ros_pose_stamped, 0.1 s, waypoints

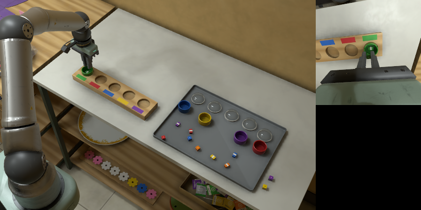R 573 239 80, 0 0 -100, 7 100 0, 13. Base. Camera -219 -618 1181, 54 34 -77, 54 -84 1
pose: {position: {x: 0.5729, y: 0.2389, z: 0.0796}, orientation: {x: 0.033, y: 0.999, z: 0.000, w: 0.002}}
gripper: {position: 0.0130}
base: {forward: 0.0000, left: 0.0000, turn_left: 0.000}

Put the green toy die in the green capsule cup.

pose: {position: {x: 0.5728, y: 0.2467, z: 0.0762}, orientation: {x: 0.023, y: 1.000, z: 0.000, w: 0.001}}
gripper: {position: 0.0084}
base: {forward: 0.0000, left: -0.0002, turn_left: 0.000}
